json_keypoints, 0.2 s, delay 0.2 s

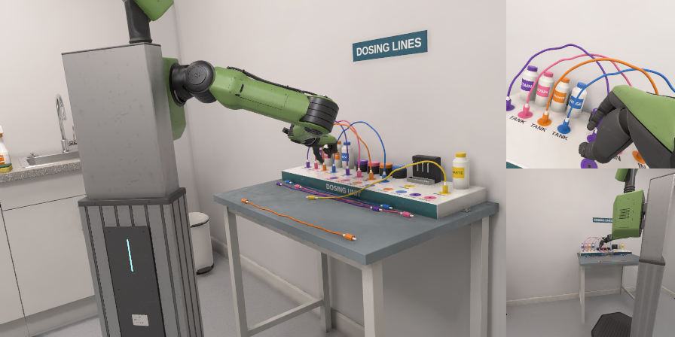R 485 -464 925, 48 -3 -87, 63 -69 37, 12, tips 15 28 124, 15 66 126, 6 43 74, -10 40 66. Base. Camera -1098 -602 1220, 95 25 -19, 24 -97 -9
{"arm": {"points": [427.4, -460.5, 1029.8, 475.6, -453.4, 919.0, 495.4, -475.1, 930.8], "thumb": [15.1, 27.9, 124.4], "index": [15.2, 65.8, 125.6], "middle": [6.1, 43.3, 74.1], "ring": [-10.0, 40.3, 66.1]}, "base": [0.0, 0.0, 0.000]}

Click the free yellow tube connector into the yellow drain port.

{"arm": {"points": [413.5, -451.6, 1038.6, 458.8, -443.5, 926.7, 478.7, -465.4, 937.6], "thumb": [15.1, 27.4, 123.9], "index": [15.0, 65.7, 125.6], "middle": [6.0, 43.3, 74.2], "ring": [-10.0, 40.3, 66.2]}, "base": [0.2, 0.0, 0.000]}
